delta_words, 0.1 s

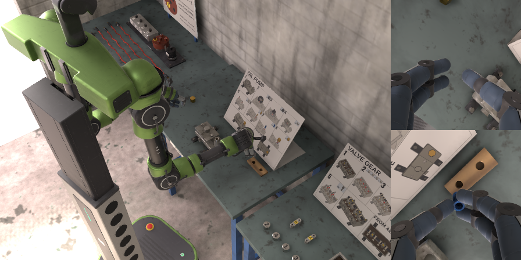R 138 1550 1237, 22 96 16, -9 18 -98, 1, tips 0 -10 144, 12 9 146, -12 7 146. L -196 1529 1544, 37 88 29, 91 -29 -29, 14, tips 0 16 145, 12 -15 147, -12 -15 147. Base. Camera 2517, -6 75 66, 100 8 0

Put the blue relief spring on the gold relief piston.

R left 57 up 20 away 39 tipaway 6 ccw 1 tipright 3 close 1t500507497i500493498m500496498 L right 0 open 1t500501500i500499500m500499500 B500500500
